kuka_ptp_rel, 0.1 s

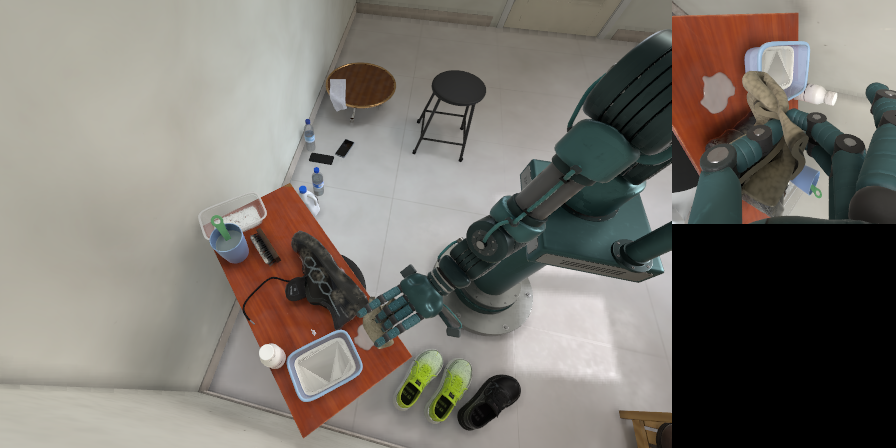R joints -44 47 121 1 -42 1, 510 468 161, 59 56 -58, 43 40 81, 0, tips 0 -8 141, 35 77 145, 12 9 144, -12 11 145, -35 78 145. Camera 577 642 885, 13 -48 -87, -97 -23 -1

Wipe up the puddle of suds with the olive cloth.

GRIP(0.0)
